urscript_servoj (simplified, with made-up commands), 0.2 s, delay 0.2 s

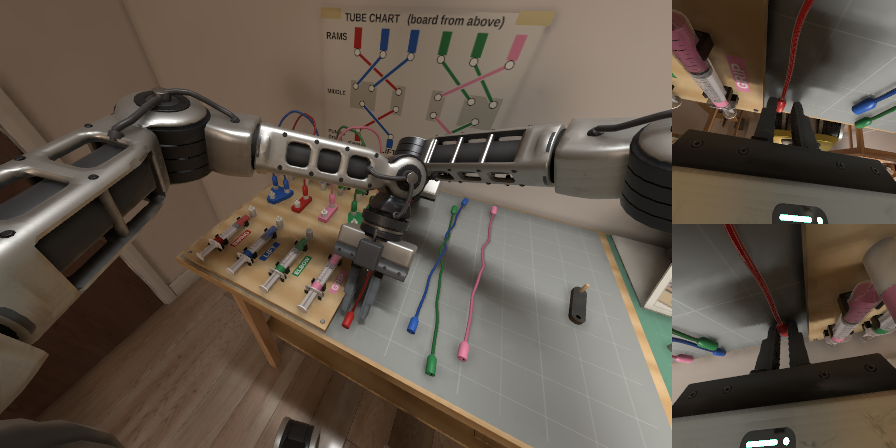R joints 97 4 -120 64 -113 60 -89, 649 -63 16, 61 -18 -77, 29 96 0, 12. L joints 92 12 -105 88 -57 95 57, 315 30 23, -56 16 -81, -27 -96 0, 19. Torso joints 301. Base. Head 13 43. Camera 120 18 379, 71 16 -68, 22 -98 0
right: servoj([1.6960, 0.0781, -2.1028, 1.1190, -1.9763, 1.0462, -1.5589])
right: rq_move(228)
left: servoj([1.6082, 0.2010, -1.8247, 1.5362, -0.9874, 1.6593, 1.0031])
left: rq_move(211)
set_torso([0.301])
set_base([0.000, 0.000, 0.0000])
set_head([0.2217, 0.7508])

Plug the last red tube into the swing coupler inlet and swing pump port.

right: servoj([1.6895, 0.0757, -2.1049, 1.1092, -1.9753, 1.0429, -1.5628])
right: rq_move(254)
left: servoj([1.6722, 0.2473, -1.7879, 1.6583, -0.9546, 1.6516, 1.0904])
left: rq_move(204)
set_base([0.000, 0.000, -0.0005])
